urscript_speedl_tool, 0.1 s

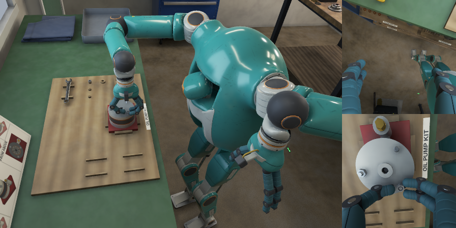R -116 732 748, 1 100 -1, 99 -1 15, 13, tips 0 -16 129, 12 14 131, -12 15 131. L 238 557 358, -1 100 -1, -43 0 90, 126, tips 0 75 145, 12 -74 147, -12 -74 147. Base. Camera 822, 5 69 72, 100 -7 0

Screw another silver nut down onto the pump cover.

speedl(in_tool([-0.004, -0.002, 0.001, 0.01, 0.03, -1.99]), a=5) # right
rq_move(229) # right
set_thumb([0.000, 0.000, 0.000]) # right
set_index([0.000, 0.000, 0.000]) # right
set_middle([0.000, 0.000, 0.000]) # right
speedl(in_tool([0.000, 0.000, 0.000, 0.00, 0.00, 0.00]), a=5) # left
rq_move(0) # left
set_thumb([0.000, 0.000, 0.000]) # left
set_index([0.000, 0.000, 0.000]) # left
set_middle([0.000, 0.000, 0.000]) # left
set_base([0.000, 0.000, 0.00])
